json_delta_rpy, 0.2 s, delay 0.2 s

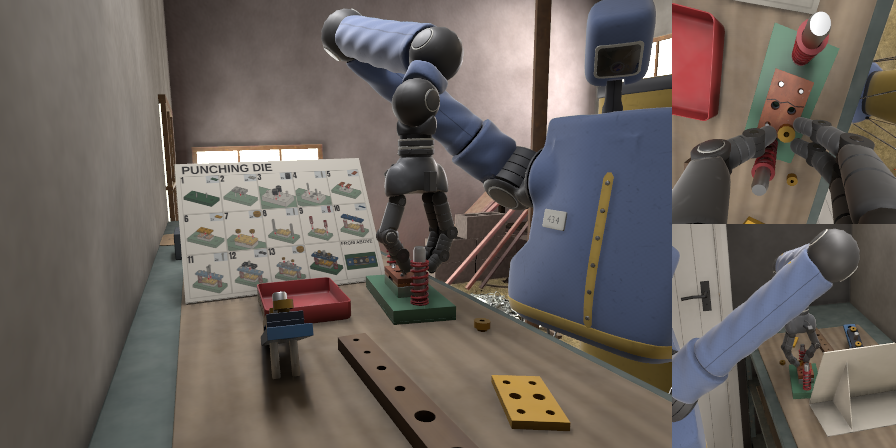R 557 -2 94, 0 1 -100, -100 4 0, 19, tips 0 -21 176, 15 21 178, -15 19 177. Camera 1019 638 281, -43 -89 -15, -90 44 -3

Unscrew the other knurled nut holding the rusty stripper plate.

{"arm": {"position": {"x": -0.8, "y": -1.7, "z": -0.8}, "rotation": {"roll": -0.3, "pitch": 0.3, "yaw": -21.0}, "grip": 0.12, "thumb": {"thumb_x": 0.0, "thumb_y": 2.1, "thumb_z": 1.0}, "index": {"index_x": 0.0, "index_y": -2.0, "index_z": 1.1}, "middle": {"middle_x": 0.0, "middle_y": -2.3, "middle_z": 1.1}}}
